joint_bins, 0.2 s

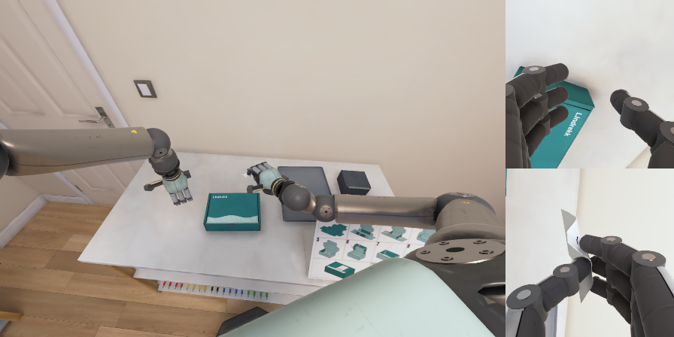R joints 26 63 -65 127 21 -46 62, 574 -199 1063, 89 20 -41, 43 -4 90, 0, tips 0 -8 144, 23 1 145, 0 6 147, -23 4 145. L joints 101 11 -127 81 -54 4 -15, 633 86 992, 21 2 -98, 97 6 21, 39, tips 0 29 145, 23 -28 146, 0 -28 146, -23 -28 147. Torso joints 871. Base. Head -20 47. Camera 130 -29 1597, 64 -23 -73, -34 -94 0

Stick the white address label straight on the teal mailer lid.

128 128 128 128 128 128 128 0 128 128 128 128 128 128 128 128 128 128 128 128 128 128 128 128 128 128 128 80 128 128 128 128 128 128 128 128 128 128 128 128 128 128 130 126 128 128
